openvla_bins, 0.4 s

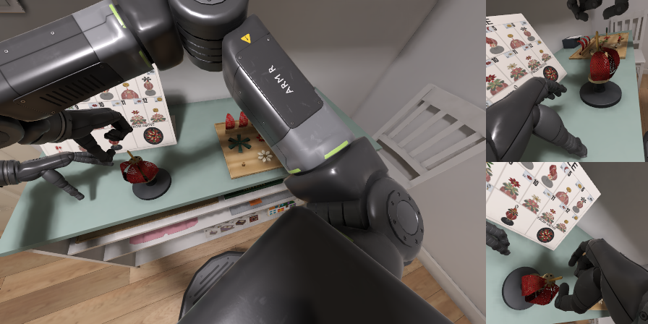R -301 -37 398, 11 54 84, 1 -84 54, 20, tips 17 23 106, 17 71 107, 6 43 74, -10 40 66, -22 39 59. L -444 50 484, 48 53 70, -48 82 -30, 96, tips 15 12 123, 21 -106 124, 4 -106 125, -13 -107 122, -28 -104 102. Base. Head -43 49. Camera 1309, 7 -60 -80

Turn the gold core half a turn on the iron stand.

134 128 135 132 127 176 51 128 128 128 128 128 128 128 128 128 128 128 128 128 128 128 128 128 128 128 128 128 255 128 128 128 128 128 128 128 128 128 128 128 128 128 128 128 128 128 128 128 128
